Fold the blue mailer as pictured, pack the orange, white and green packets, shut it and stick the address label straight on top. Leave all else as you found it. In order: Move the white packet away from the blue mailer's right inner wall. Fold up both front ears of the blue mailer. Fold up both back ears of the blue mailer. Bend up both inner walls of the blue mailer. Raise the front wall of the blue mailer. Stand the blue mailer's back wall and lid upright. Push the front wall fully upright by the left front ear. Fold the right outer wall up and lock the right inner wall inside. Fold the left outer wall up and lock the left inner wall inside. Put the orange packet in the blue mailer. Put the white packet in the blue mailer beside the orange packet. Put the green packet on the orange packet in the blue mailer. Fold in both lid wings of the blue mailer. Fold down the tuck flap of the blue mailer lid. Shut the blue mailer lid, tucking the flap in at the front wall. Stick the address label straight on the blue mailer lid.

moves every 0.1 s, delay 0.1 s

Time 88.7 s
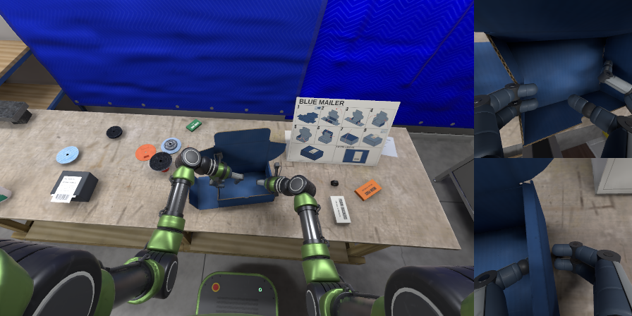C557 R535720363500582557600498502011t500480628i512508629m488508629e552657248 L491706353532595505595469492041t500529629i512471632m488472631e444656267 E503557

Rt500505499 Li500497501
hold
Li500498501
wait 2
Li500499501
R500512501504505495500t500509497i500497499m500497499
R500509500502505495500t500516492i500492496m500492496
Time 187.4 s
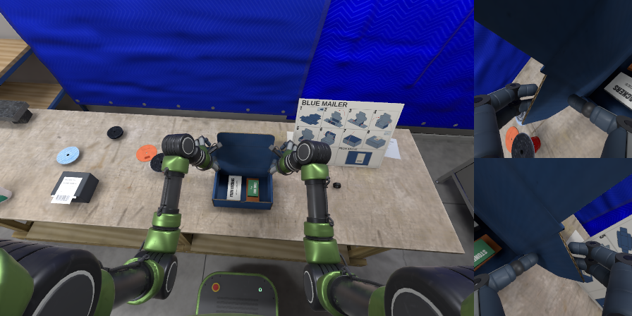C557 R538681371497567574566446552040t500471629i512528630m488528631e552657254 L474681375513567573558554439040t500529630i512472631m488472631e444657261 E503557

R490489496506527521500 L510489495504473479500
R495492496504525524500 L504492495501475476500
R499494496502523527500 L500494496499476473500
R501496496501523528500 L498496496497477472500m500502499
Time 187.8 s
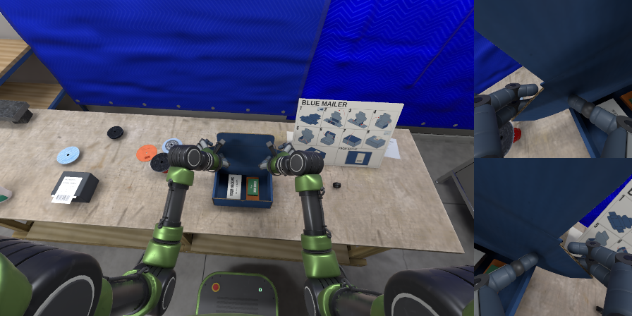C557 R535678371506563578588459526041t500471629i512528630m488529631e552657248 L477678375506562578583540462041t500529630i512472631m488470632e443657255 E503557

R500495495499523528500 L500496495496477472500
R498496493497524528500m500498499 L502496493494476473500m500503498
R496496493496524528500 L504496493492476473500
R494497493495524527500m500498498 L505496493491476474500
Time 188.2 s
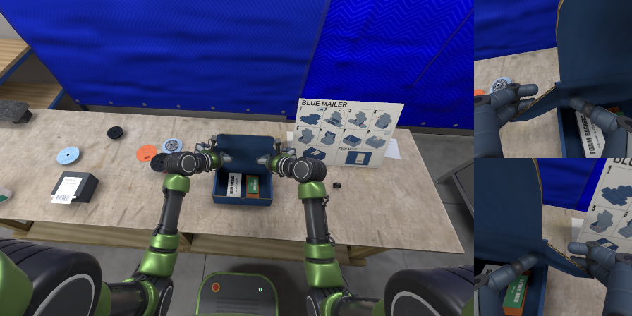C557 R535677369506565576598484507041t500471629i512528630m488529631e552657244 L477677373505565576597516480041t500529630i512472631m488471631e443657251 E503557

R489497494494525527500 L509497493491475474500m500503499
R485498494493525526500 L513498492490475475500
R482498494492526525500 L517498492490474476500
R481498494492524524500t500499501m500497499 L518498492490476477500t500501500m500503499
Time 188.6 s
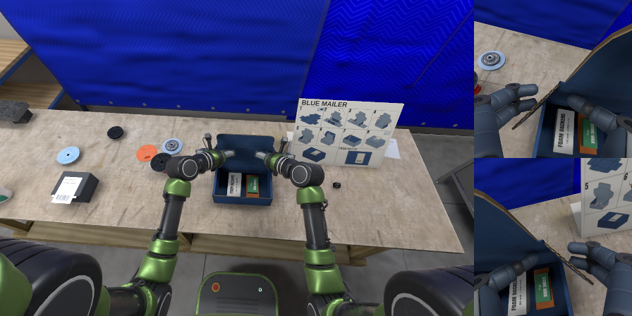C557 R532676368506572569596514477040t500472629i512528630m488530630e553657241 L479676371504572569598485509039t500528629i512472631m488471630e442657248 E503557

R485499495495518518500m500496499 L515499493493482483500
R490499497
Rm500496499 L505499497t500502501
Lt500503501
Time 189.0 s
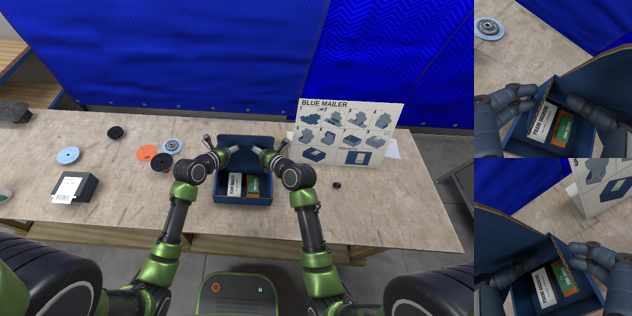C557 R528676366504576564586530459038t500473629i512528630m488528630e553657240 L483676369505576565591470528038t500527629i512472631m488472631e442657247 E503557

Rt500497501m500497500
Lt500503501m500503499
Rt500497501 Lt500503501
Rt500497501 Lt500503501
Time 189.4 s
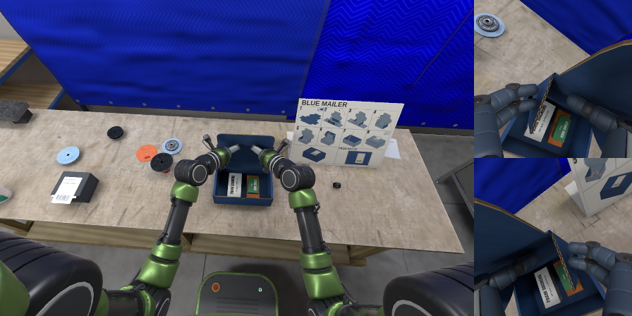C557 R527676366504576564586531458039t500472629i512528630m488528631e553657240 L484675369505576564591469529039t500528629i512472631m488472631e442657247 E503557

Rt500500501i500498500 Lt500501501i500502500m500502499
R500501498499499497500t500505500i500495500m500499500 L500501498499501503500t500496501i500505500m500501500
R500503496498497494500 L500503496498503506500i500505500m500500501
R500505494497495492500t500505500i500495500 L499505494498504508500t500495500i500505500m500501500
R500505493496493490500t500505500i500495500m500500499 L499506493498505510500t500495500i500505500m500501500
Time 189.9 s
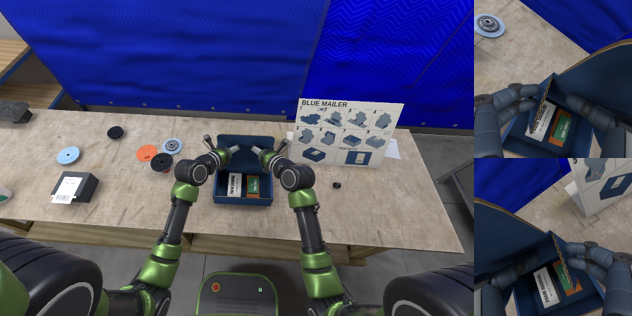C557 R527676366506577564587527459033t500475630i512524630m488527631e553657240 L484676369504577564592473528034t500525630i512476631m488471631e442657248 E503557

R500506493496493490500t500505500i500495500m500499500 L499506493498506510500t500495500i500505500m500501500
R500506493496493490500t500505500i500495500m500500501 L499506493498507511500t500495500i500500499
R500506493497493490500t500505500i500501500m500500501 L499506493497507511500t500495500i500499500
R500506493497493490500t500505500i500501500 L500507492497507511500t500495500
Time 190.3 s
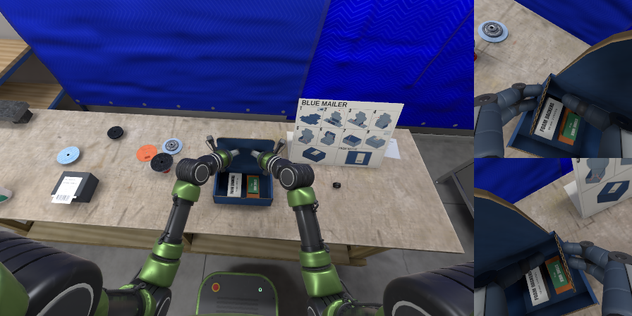C557 R528678364509579561592518464026t500480630i512520631m488527631e553657241 L483677367500578562595482523028t500520630i512479631m488472631e442657248 E503557

R500507493496493490500t500505500 L500507492497506510500t500495500
R500507494496493490500t500505499m500500499 L500507493498506510500t500495500
R500506495497494492500t500505500 L500506494498505508500t500495500
R500504496499496495500t500505500i500500501 Lt500495500i500500501
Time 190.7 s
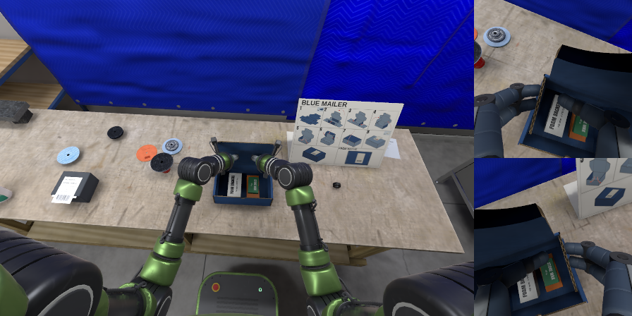C557 R528680362513580559596505471021t500487629i512522630m488528631e553657242 L483680365495580560598494516022t500514630i512477630m488472631e442657249 E503557

R500503497501498497500t500505500 L500503496501502503500t500495500
R499502497502499499500t500505500 L501502497502501501500t500495500
R499503496504499500500t500502498i500498499m500498499 L501503496504501500500t500499499i500501500m500501499
R499503494506499500500t500505496i500494498m500494499 L500503494506501499500t500496496i500504498m500505498
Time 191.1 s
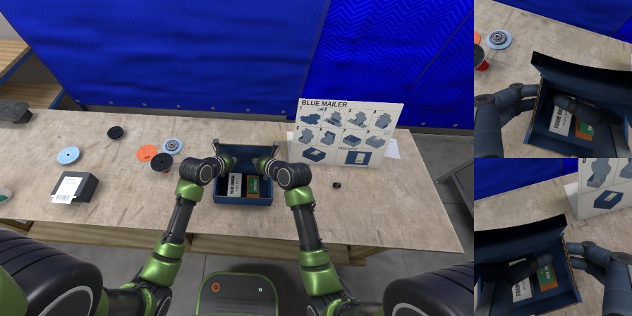C557 R528680361514579560597502474015t500493629i512523630m488528630e553657241 L483680364493579561599498514017t500508630i512476631m488472631e442657248 E503557

R499505491509499501500t500508493i500491496m500491497 L500505491509501498500t500493494i500508497m500509497
R499507489512499501500t500508494i500491497m500491497 L500507489512501498500t500491493i500510497m500510497
R499509486516499501500t500507496i500490497m500492497 L500509487516502498500
R498510485518499500500t500504499m500494499 L500510485518502498500t500495498i500509498m500506498
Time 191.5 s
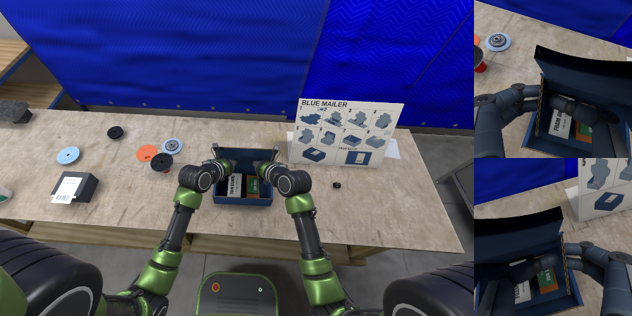C557 R528682359513573567597505475002t500500623i512519628m488520628e555657233 L483682362495573568599495513004t500501623i512480629m488479628e439657240 E503557

R499512484520499500500t500503500i500491498 L500512484520502497500t500497500i500508498m500505499
R499514484521498500500t500503500m500496500 L501513484521502497500i500509498
R499515485521498500500t500504499i500490497m500496499 L501515485521502497500t500497499i500510497m500504499
R499516486521498500500t500504498i500489496m500495498 L501516486521502498500t500496499i500511497m500504499
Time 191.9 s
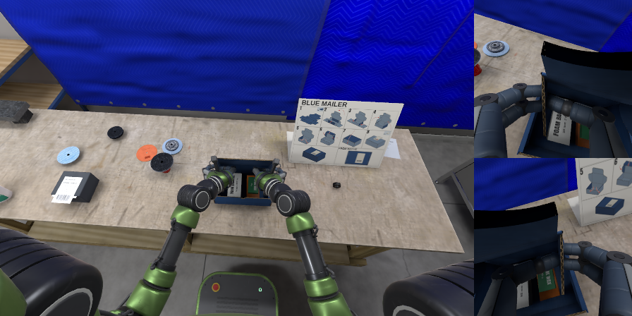C557 R527684356512560579597510478000t500502624i512518629m488518628e557655224 L483684359499560580599490509000t500498623i512480629m488482628e436655232 E503557

R499516488520498500500t500505497i500488496 L500515488520502498500m500505498
R500516489519499500500m500494498 L500515489519502499500t500496498i500512496
R500517490517499499500i500487495 L499516490518502499500
R501517491516499499500 L499516491517501499500t500495497i500513495m500506498
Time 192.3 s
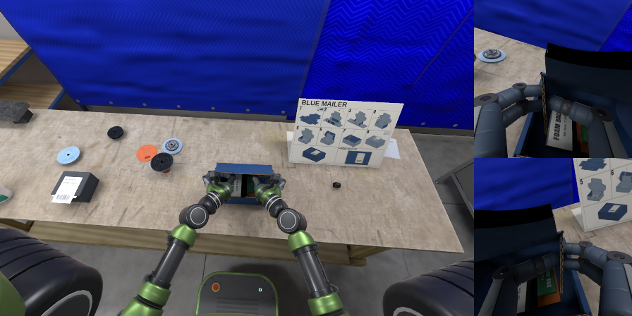C557 R526688353509542590598514484000t500503625i512519630m488518629e559653217 L483688355502542591599485504000t500498624i512480630m488482629e432653225 E503557

R500517491516499499500 L499516492517501499500
R500518492517498499500 L500516493517501499500m500506497
R500518493519498499500 L500516494519502499500
R501514495516499499500 L499513495516501499500i500513495
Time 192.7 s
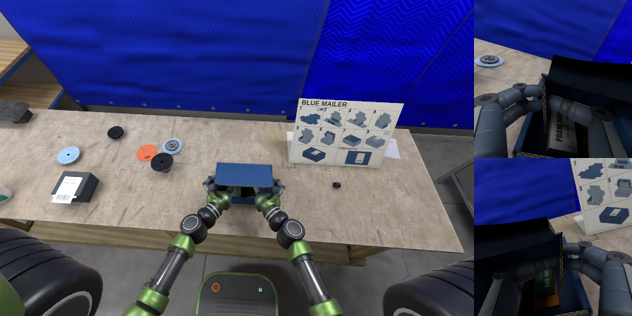C557 R526692350508525596598516488000t500502625i512519630m488518630e560653215 L483693353504525597599484500000t500497625i512480630m488482630e431653224 E503557

Lt500495496
hold
hold
hold
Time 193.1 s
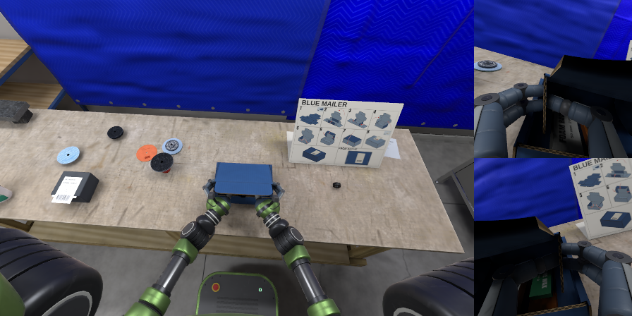C557 R527695349507512599598517491000t500502625i512518630m488518630e559653217 L482696351505512599598483497000t500497625i512481630m488482630e432654225 E503557

Ri500489496
Ri500490496m500495497 Li500510496m500506497
R501500499t500502498i500495498m500498499 L500499500t500498498i500505498m500503499
R504500499t500499500i500501500m500501500 L497499500t500501500i500500501m500499500
R506500499t500498500i500502500m500502500 L494499500t500502500i500498500m500498500
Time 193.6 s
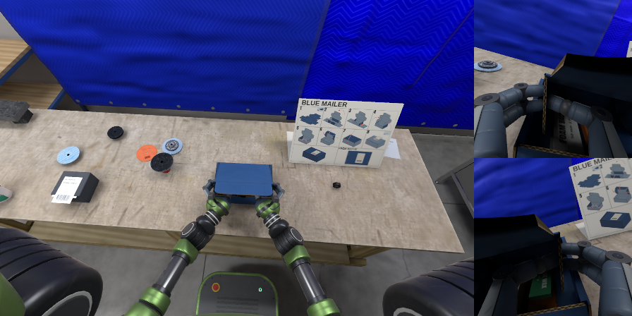C557 R527695349507512599598517491000t500502625i512518630m488519630e559653217 L482696351505512599598483497000t500498625i512481630m488481630e432654225 E503557

R508501499t500497500i500503500m500503500 L492499500t500503500i500497500m500497500
R509500499t500496500i500504500m500503500 L491499500t500504500i500496500m500497500
R509500498t500483502i500509500m500509500 L492499499t500516502i500491500m500491500
R508499494t500478503i500515505m500515506 L493499495t500526503i500486505m500485506
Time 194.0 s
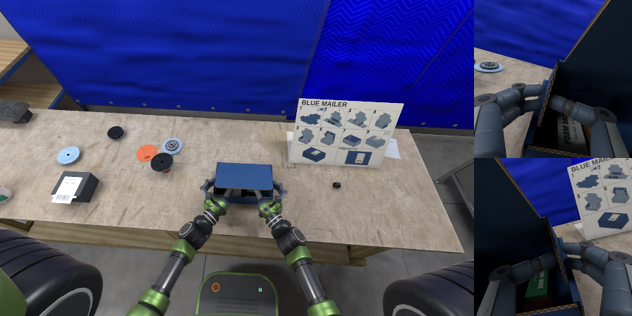C557 R529696348507512599598517491007t500498625i512521630m488522630e558653216 L480695351505512599598483497007t500502625i512478631m488478630e433653224 E503557

R506498489t500477503i500511502m500511503 L494498490t500523503i500490502m500489503
R503498482t500485502i500504499m500504499 L495498482t500516502i500496499m500496499
R501497474t500492501i500497497m500497496 L495497474i500502496m500503496
R500496467t500496501i500496498m500494498 L496496467i500504498m500506497
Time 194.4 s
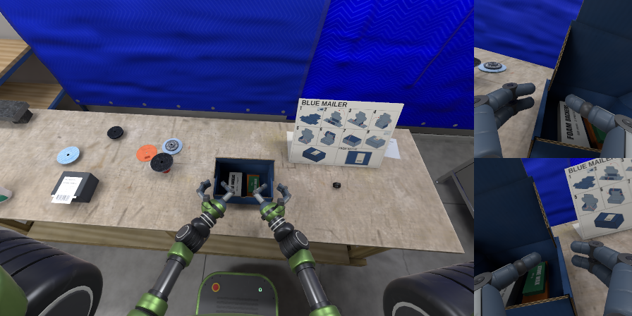C557 R531695344507512599598517491041t500473629i512531631m488532631e558652212 L478695347505512599598483497042t500528629i512469631m488468631e432652220 E503557

R499495460 L497495461
R499496466m500497500 L498496467m500503500
R499497478i500499500 L499497478
Li500501500
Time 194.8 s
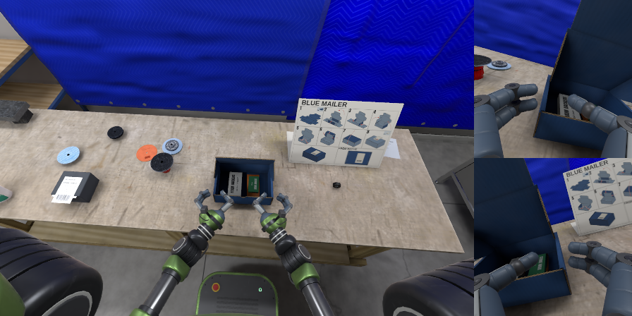C557 R531694334507512599598517491040t500471630i512529631m488528631e563648205 L477694337505512599598483497040t500529629i512471631m488472630e427649214 E503557

hold
hold
hold
R496485501496499501500 L501484499502504496500
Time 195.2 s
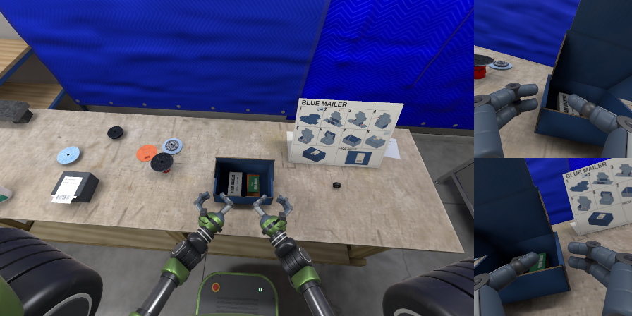C557 R530694333507512599598517491040t500471630i512528631m488528631e563648204 L477694336505512599598483497039t500529629i512472631m488472631e426648213 E503557

R493469503491498502500 L501469498503509492500
R491454505487497503500 L501456498503512489500
R492451505485498504500 L501454501502514490500
R492451506485498504500 L500455504501515492500
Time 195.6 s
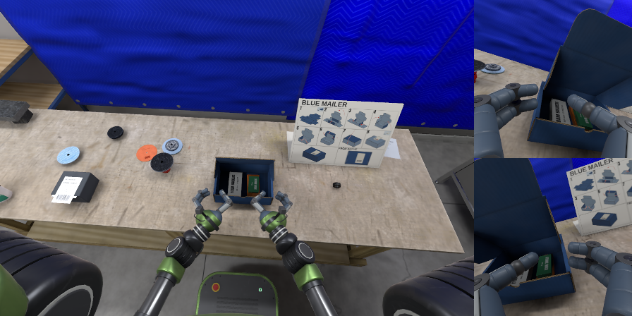C557 R528683335503523597598518492040t500471630i512528631m488528631e564646200 L477683336516508598596474486039t500529629i512472631m488472631e431647208 E503557

R492453507485498504500 L499458508500515495500
R491453508484498504500 L498458511498515497500
R490451509482497504500 L497456516496515499500
R489448510479497504500 L496452520494516501500
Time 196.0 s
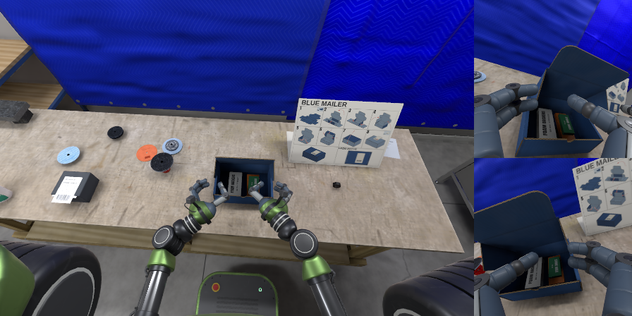C557 R525671336500536593597521492040t500471630i512528631m488528631e564646200 L477671339530507595591469473039t500529629i512472631m488472631e439647208 E503557

R486443511474496505500 L496450527491517504500
R483437514468496506500 L498447537487519508500
R481434516462495507500 L503453547482518512500
R480436518459495508500 L509466554476516515500
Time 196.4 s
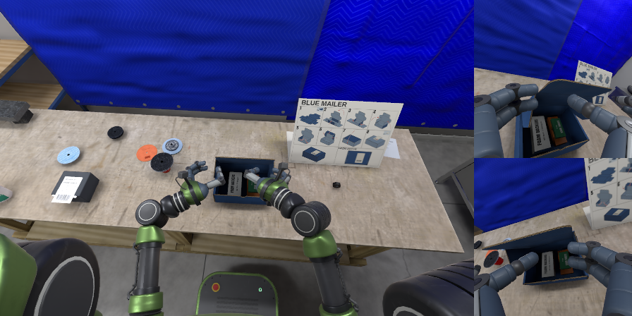C557 R519653340492559580597524492040t500471630i512528631m488528631e560651211 L477655347547517587586470459039t500529629i512472631m488472631e445651218 E503557

R479442519457494508500 L517486558471512516500
R478450519456493508500 L524507558467508517500
R477459518455492508500 L531524555464503517500
R476470518455492509500 L535538550463499518500
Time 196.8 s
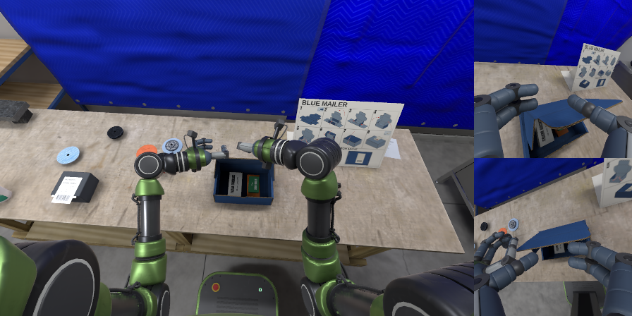C557 R511636345480589541595529485040t500471630i512528631m488528631e550655263 L484654366551554567586472457039t500529629i512472631m488472631e443657254 E503557

R476480517455492509500 L537547543462496517500
R475492517455492509500 L537553537463494515500
R475505518455492509500 L537558531465494512500
R474518519456492510500 L537562525468493508500
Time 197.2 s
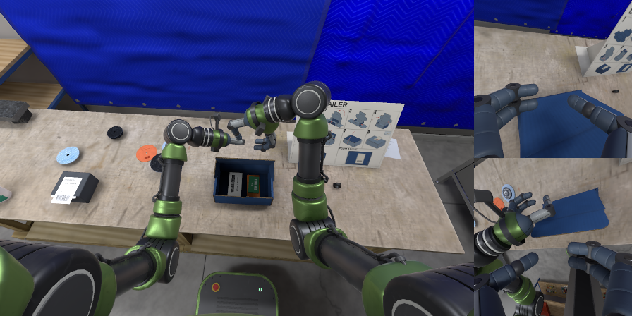C557 R503632350469595494593529479040t500471630i512528631m488528631e546645289 L495670378537583542592473472039t500529629i512472631m488472631e446653277 E503557

R474532520456492510500 L536565518472494503500
R474547520457493510500 L535568512476494498500
R476551517462494509500 L530562506482495496500
R483539510474496506500 L520543502489497496500
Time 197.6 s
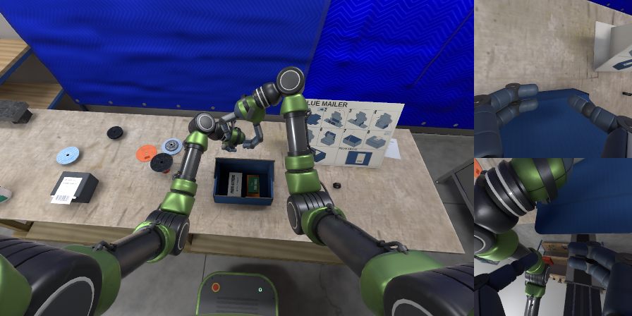C557 R496642355463581454593528474040t500471630i512528631m488528631e545639297 L505689382533592520594470485039t500529629i512472631m488472631e451648288 E503557

L510523499
hold
hold
hold
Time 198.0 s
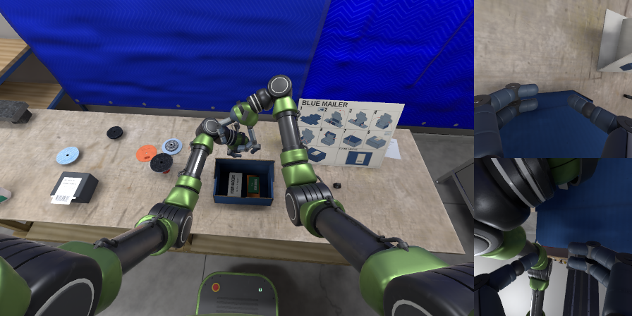C557 R493649356461570440592527472040t500471630i512528631m488528631e543636302 L509697382535593515594466489039t500529629i512472631m488472631e453646292 E503557

hold
R501504496500501500500 L500505498
R500507492499501500500 L501511495
R500510487 L501515492500501500500
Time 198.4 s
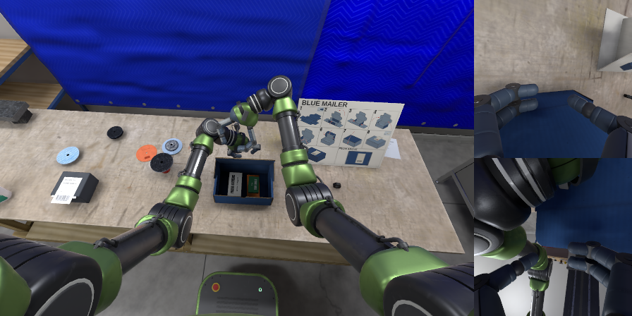C557 R493650356461570440592527471040t500471630i512528631m488528631e544636301 L509698382535592515593466489039t500529629i512472631m488472631e453646291 E503557

R500510484500501500500 L501515490
R499513478505501500500 L500511489
R499515472511500499500 L500508490
R498517467516500499500
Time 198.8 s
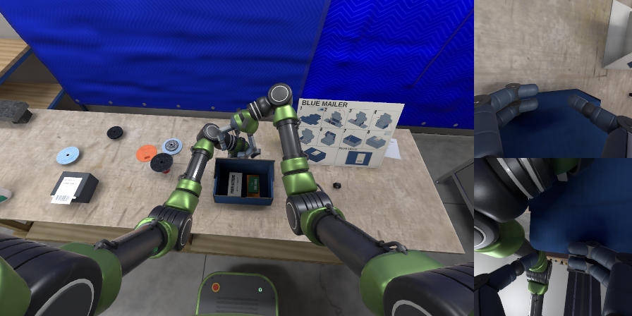C557 R493654351460572443592528471040t500471630i512528631m488528631e544641294 L509703380535593514593466488039t500529629i512472631m488472631e452647290 E503557

R498519465518500499500 L500501496
R498521466519500499500
R498523467520500499500
R498525468520500499500
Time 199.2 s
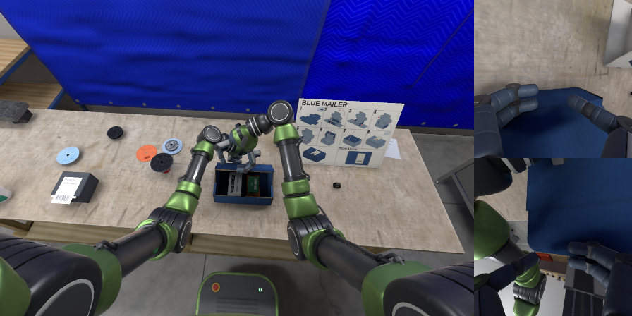C557 R492659342462581456592531476039t500471630i512528631m488528631e545647284 L509703379535592514593466488039t500529629i512472631m488472631e452648289 E503557

R498526469521500499500
R499528471521500499500
R499529473521499499500m500501500
R499531475520499499500
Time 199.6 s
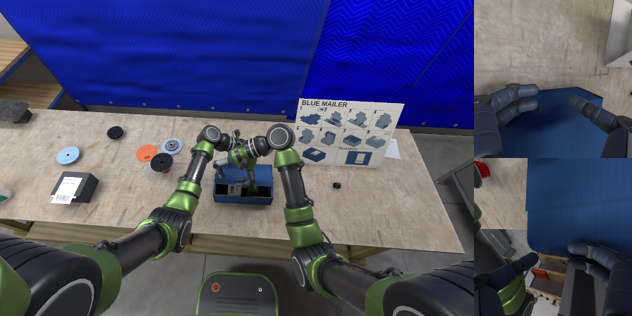C557 R491669333463590478593534484039t500471630i512528631m488528630e547655264 L509703379535592514593466488039t500529629i512472631m488472631e452648290 E503557

R499531477520500499500
R499526481521500499500
R500520486521500499500
R500514490522500499500m500501501
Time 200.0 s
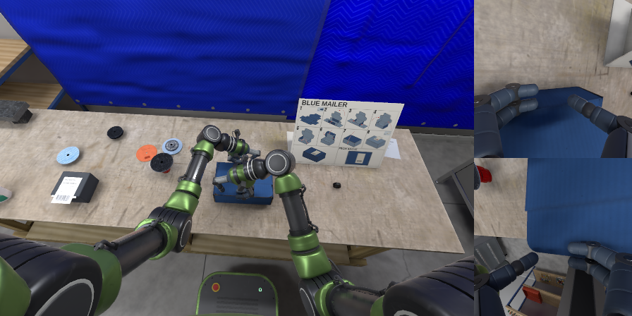C557 R491677328464593495593535491040t500471630i512528631m488528630e550657251 L509703379535592514593466488039t500529629i512472631m488472631e452647290 E503557

R500512492522500499500
R500511494521500499500
R500511494520499499500
R500511495520499499500
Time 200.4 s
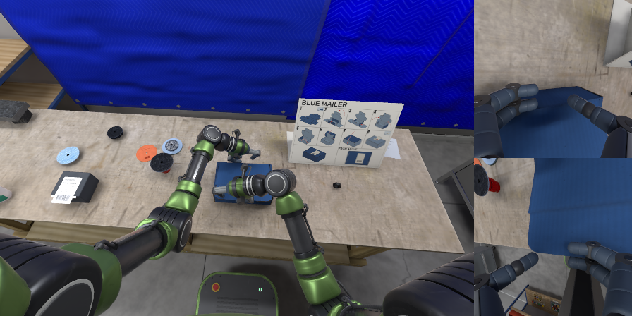C557 R491681326466592519594534500039t500471630i512528631m488528630e555657236 L509703380535592514593466488040t500529629i512472631m488472631e452647290 E503557

R500512496520499499500
R499513498522500500500
R499513500524500500500
R500513503527500499500m500502502
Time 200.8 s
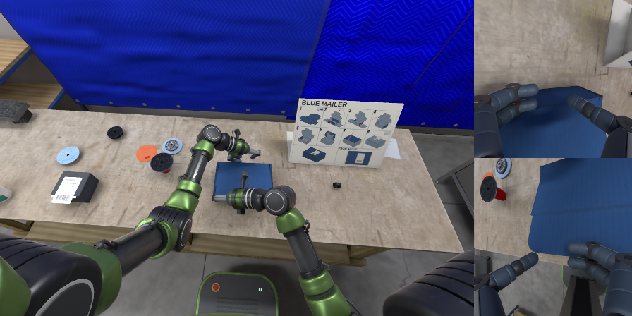C557 R491684325467586538594532507039t500471630i512528631m488527630e560656226 L509703380535592515593466487040t500529629i512472631m488471631e452647291 E503557

R500513506530499499500
R500514509532499498500m500503503
R500515511533499499500m500504503 Lm500503499
R500516513533499499500m500505504
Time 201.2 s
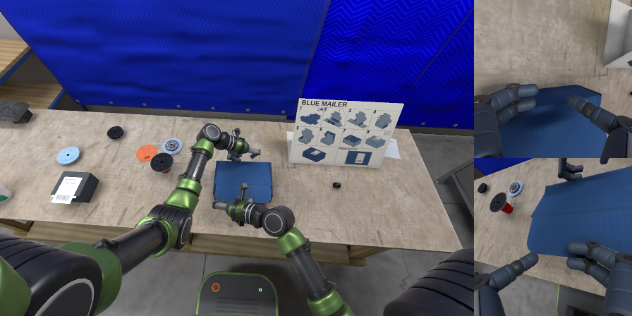C557 R491687327469571564595526517039t500471630i512528631m488526629e566653218 L509703381536592514593466486041t500529629i512472631m488469631e452647292 E503557

R500516514532499499500m500505504 Lm500504499
R501515514531500498500 Lm500504499
R501514516530500498500m500504502
R501513517528500498500 Lm500503499
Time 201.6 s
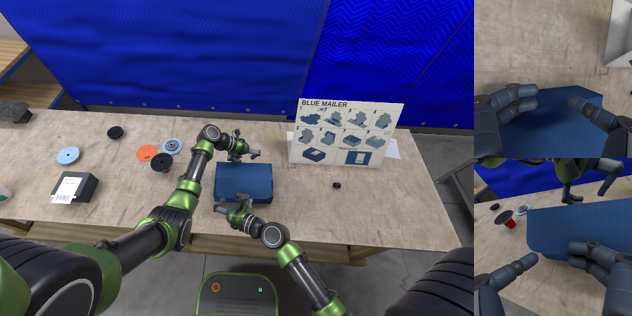C557 R491690331470550581595519524040t500471630i512528631m488529632e568652216 L509703380535592514593466487040t500529629i512472631m488472631e452647291 E503557

R502512519526500498500
R502510520524500499500m500502500 Lm500502499
R502507519520500499500m500501500
R500499511506500500500 Lm500501499
